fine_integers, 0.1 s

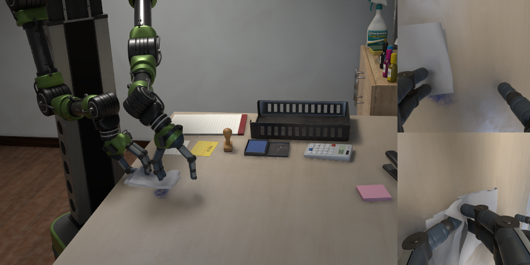R 604 -83 25, 56 48 -68, 48 48 73, 0, tips 0 -8 146, 12 4 147, -12 5 148. L 736 -45 49, 13 8 -99, 85 51 15, 90, tips 0 55 146, 12 -54 147, -12 -51 147. Camera 1964 -700 714, -80 48 -36, 53 84 -6
60405,-8340,2485,10147,23857,10220,0,0,-810,14604,1151,422,14655,-1151,493,14799,73608,-4489,4922,15112,26600,2026,9009,0,5477,14556,1151,-5424,14687,-1152,-5061,14691

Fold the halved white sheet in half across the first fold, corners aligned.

60439,-8335,2491,10147,23853,10218,0,0,754,13845,1151,-502,14208,-1151,-800,14150,73595,-4483,4888,15097,26608,2017,9140,0,5465,14549,1151,-5384,14692,-1152,-5361,14691
